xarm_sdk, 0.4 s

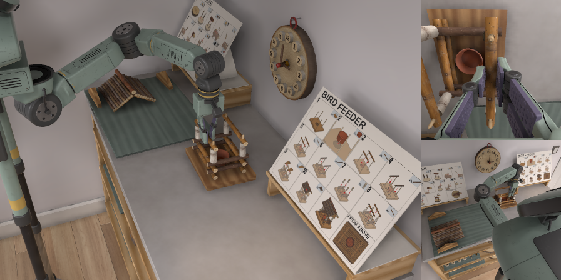R 700 -229 152, 0 2 -100, -100 3 0, 14. Base. Camera 233 -1357 982, 32 76 -57, 92 -38 1
arm.set_servo_cartesian([700.3, -228.9, 151.7, 179.8, 0.9, -91.9])
arm.set_gripper_position(100)
base.move(0.0, 0.0, 0.0)

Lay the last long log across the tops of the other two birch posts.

arm.set_gripper_position(206)
base.move(0.0, 0.1, 0.0)
